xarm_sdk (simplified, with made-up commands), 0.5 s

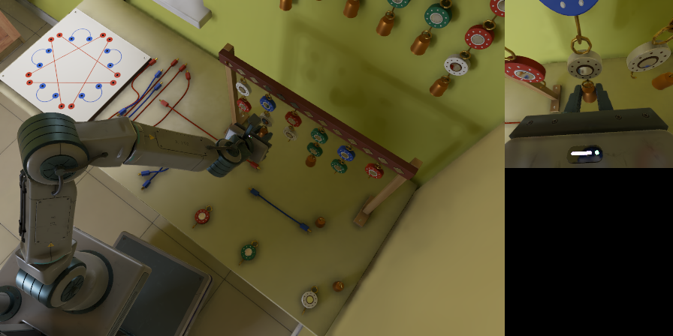R 620 -262 167, 74 -12 -67, -17 -99 0, 26. Base. Camera 188 -454 1131, 32 17 -93, 45 -90 -1
arm.set_servo_cartesian([620.1, -261.9, 166.6, -179.6, -48.3, -9.8])
arm.set_gripper_position(202)
base.move(0.0, 0.0, 0.0)

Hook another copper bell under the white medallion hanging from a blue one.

arm.set_servo_cartesian([626.6, -263.7, 156.3, -179.5, -58.0, -10.3])
arm.set_gripper_position(290)
